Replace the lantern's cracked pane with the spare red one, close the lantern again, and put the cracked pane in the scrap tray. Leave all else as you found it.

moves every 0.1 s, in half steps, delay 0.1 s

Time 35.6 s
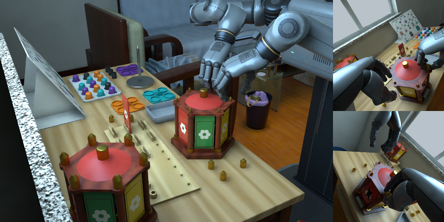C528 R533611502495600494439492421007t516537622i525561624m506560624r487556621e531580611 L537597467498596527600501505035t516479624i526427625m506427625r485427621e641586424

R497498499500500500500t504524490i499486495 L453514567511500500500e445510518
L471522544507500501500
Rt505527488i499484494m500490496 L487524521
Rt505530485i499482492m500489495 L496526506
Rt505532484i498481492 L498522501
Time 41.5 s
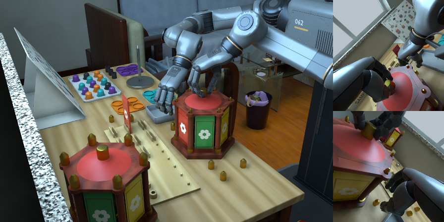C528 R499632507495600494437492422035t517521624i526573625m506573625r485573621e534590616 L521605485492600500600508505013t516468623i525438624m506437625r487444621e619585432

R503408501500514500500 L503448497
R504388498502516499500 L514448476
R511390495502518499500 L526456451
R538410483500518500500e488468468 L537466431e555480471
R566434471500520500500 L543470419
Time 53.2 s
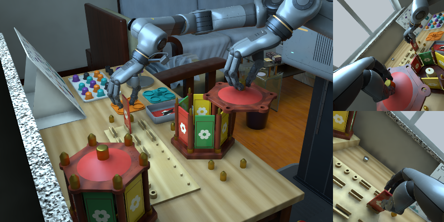C528 R460623502494600497410493456022t517527623i525565625m506565625r486565621e529584592 L540583449492600499600508505013t516468623i525439624m506438624r487444621e646575423

Rt500504500i500495500m500495500r500495500
Rt500504500i500495500m500495500r500495500
Rt500504500i500495500m500495500r500495500
Rt500504500i499495500m500495500r500495500
Rt500504500i499494500m500495500r500495500
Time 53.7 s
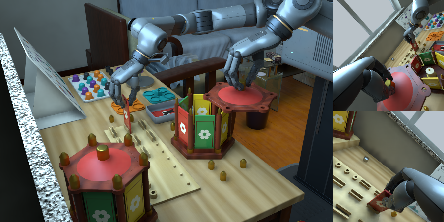C528 R460623502494600497410493456010t517532624i525559625m506558625r486558621e529584592 L540583449492600499600508505013t516468623i525439624m506438624r487444621e646575423

Rt500505500m500495500r500496500
Rt500501500m500499500r500497500
R500494500t501511496i500494497m500498498r500495500
R500480500t503521492i499489495m500495497
R500462500t504529487i499485493m500493496r500495498
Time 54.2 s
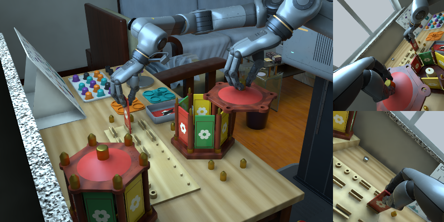C528 R460622502494600497410493456002t517535624i524553625m506553625r487552622e528583592 L540583449492600499600508505013t516468623i525439624m506438624r487444621e646575423

R501444502t504527488r501493497
R503440501t503527488i499484492m500492496
R502452499i499483492r500495498
R500470500i499482492
R500488500m500494497
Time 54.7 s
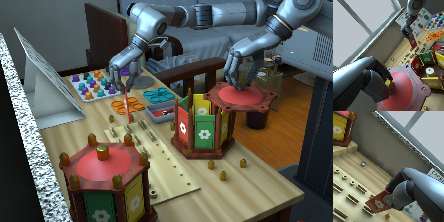C528 R460611502494600497410493456000t517537623i524554625m506552624r487549621e528578591 L540583449492600499600508505013t516468623i525439624m506438624r487444621e646575423

hold
hold
R518500505501498502500
R538498511
R566496521503496501500e504510549
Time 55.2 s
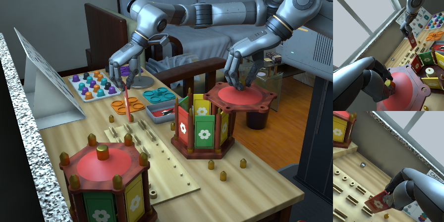C528 R461608502493600497411493456000t517537623i524554625m506552624r487549621e528577592 L540583449492600499600508505013t516468623i525439624m506438624r487444621e646575423

R591494527503496501500e507508560
R603494530503496501500
R606494531503494501500
R609496532503494501500
R608498531503494501500
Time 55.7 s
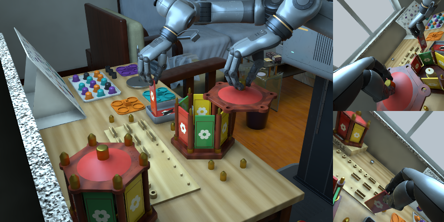C528 R485607510491600498413492452000t517537623i524554625m506552624r487549621e530578608 L540583449492600499600508505013t516468623i525439624m506438624r487444621e646575423

R608496531503494501500
R608496531504494500500
R609494528504494500500
R607494520504494500500
R599494486503494501500
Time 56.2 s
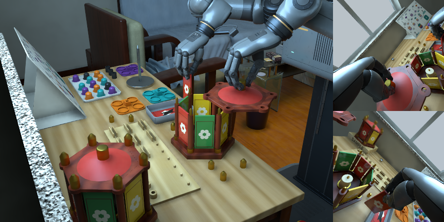C528 R515607518489599500416491447000t517537623i524554625m506552624r487549621e534574619 L540583449492600499600508505013t516468623i525439624m506438624r487444621e646575423

R588494452503494501500
R578494424504494500500
R568494412504494500500
R558496415e487506383
R542500427501496502500
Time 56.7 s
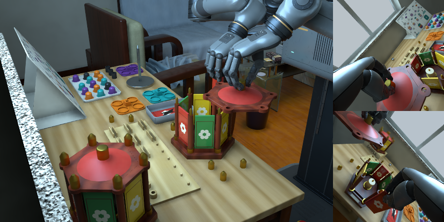C528 R538605505488599503419492442000t517537623i524554625m506552624r487549621e528573599 L540583449492600499600508505013t516468623i525439624m506438624r487444621e646575423

R506516445
R475532463500498500500
R472536482
R484530494
R495516498
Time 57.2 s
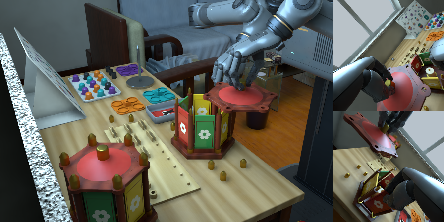C528 R539611491487599504420492441000t517537623i524554625m506552624r487549621e528576585 L540583449492600499600508505013t516468623i525439624m506438624r487444621e646575423

R500506500
hold
Rm500495498r500495497
hold
R500502500500498500500
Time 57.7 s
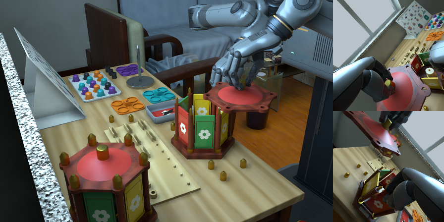C528 R538613491487599504420492441000t517537623i524554625m506552624r487549621e528577585 L540583449492600499600508505013t516468623i525439624m506438624r487444621e646575423

R501506497
R499508498
R499510498
R500512500
R501512502
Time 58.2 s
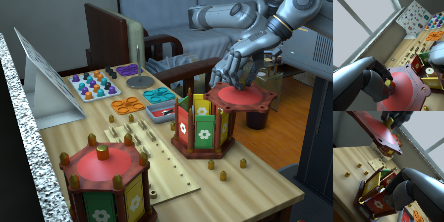C528 R538615490487599504420492440000t517537623i524554625m506552624r487549621e528578585 L540583449492600499600508505013t516468623i525439624m506438624r487444621e646575423

R501512502
R500514500
R502512499
R500508500
R497502499
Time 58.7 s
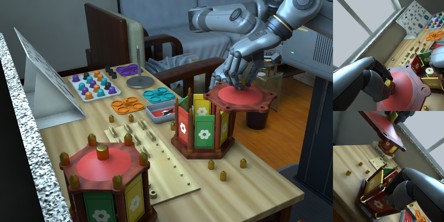C528 R538618490487599503420492440000t517537623i524554625m506552624r487549621e528579586 L540583449492600499600508505013t516468623i525439624m506438624r487444621e646575423

hold
R497498499
hold
R500500500t502526489r500496498
hold
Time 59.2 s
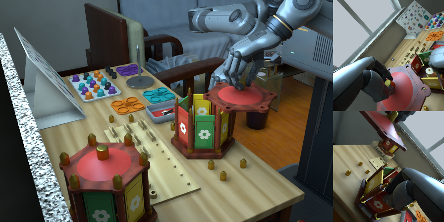C528 R537619490487599503420492440000t517537623i524554625m506552624r487549621e528580586 L540583449492600499600508505013t516468623i525439624m506438624r487444621e646575423

Rt500507497i500499500m500499500r500499500
Rt498489499i500499500m500499500
Rt499491499i500499500m500499500r500499500
Rt499490498m500500499
Rt499491500
Rt499497501
